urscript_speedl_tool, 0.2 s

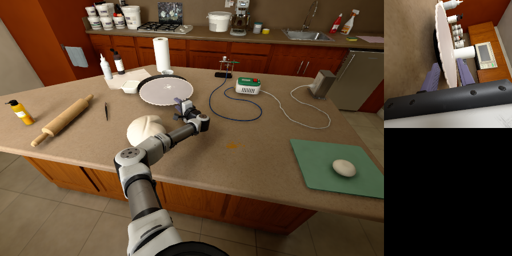R -81 499 753, -56 8 82, -6 -100 6, 37. Base. Head 0 42. Camera 1478, 0 67 74, 100 0 0

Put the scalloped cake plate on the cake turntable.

speedl(in_tool([-0.008, -0.019, 0.055, 0.00, 0.00, 0.00]), a=5)
rq_move(186)
set_base([0.000, 0.000, 0.00])
set_head([0.00, 0.00])
